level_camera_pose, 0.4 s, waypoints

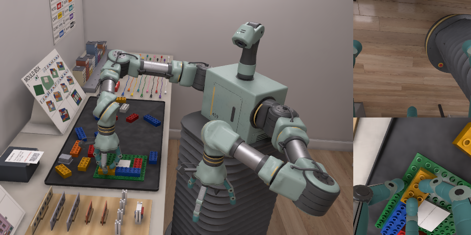R -205 798 1031, -1 100 -8, 2 8 100, 24, tips 0 -22 147, 17 9 145, -17 10 145. L 146 710 783, 0 100 0, -55 0 83, 142, tips 0 82 147, 71 -41 147, -71 -41 147. Base. Camera 843, 4 48 88, 100 -8 0
R449700508499600492502508600024t500500500i500500500m500500500 L536677446500600500445500583142t500500500i500500500m500500500 B500500500

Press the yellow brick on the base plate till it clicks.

R449706508500600492502508600033i505502503m495502503
